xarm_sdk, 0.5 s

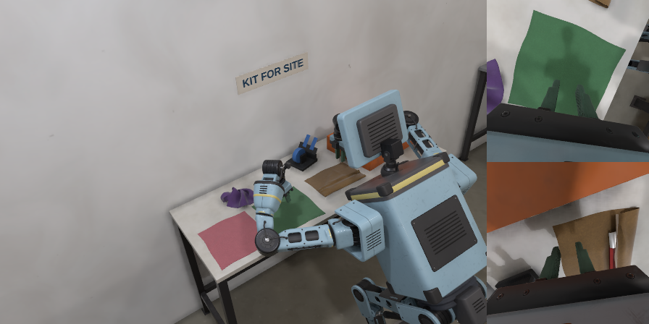R 571 -98 57, -1 0 -100, -100 -1 1, 29. L 457 325 89, 7 -27 -96, -99 -13 -3, 31. Base. Camera -668 1016 1213, 75 -34 -56, -49 -86 -13
right.set_servo_cartesian([570.9, -98.1, 56.7, 179.5, 0.2, -89.6])
right.set_gripper_position(225)
left.set_servo_cartesian([457.3, 325.0, 89.3, -178.2, -16.0, -82.8])
left.set_gripper_position(237)
base.move(0.0, 0.0, 0.0)

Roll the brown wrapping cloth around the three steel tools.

right.set_servo_cartesian([571.1, -97.8, 56.9, 179.5, 0.2, -89.6])
left.set_servo_cartesian([468.5, 289.5, 104.5, -175.2, -9.3, -88.0])
